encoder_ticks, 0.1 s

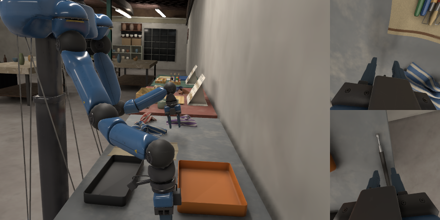R joints 48 43 48 5 -87 -48, 503 -658 843, 12 0 -99, 0 -100 0, 31. L joints 6 9 110 1 -109 -96, 504 259 882, 17 0 -99, -99 0 -17, 42. Torso joints 668. Base. Camera 517 -1359 1342, -4 97 -22, 100 5 4
2596,2540,2597,2108,1058,1502,31,2121,2150,3301,2060,804,957,42,668,0,0,2048

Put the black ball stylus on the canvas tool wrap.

2597,2546,2555,2109,1095,1498,31,2121,2150,3301,2060,804,957,42,668,0,0,2048
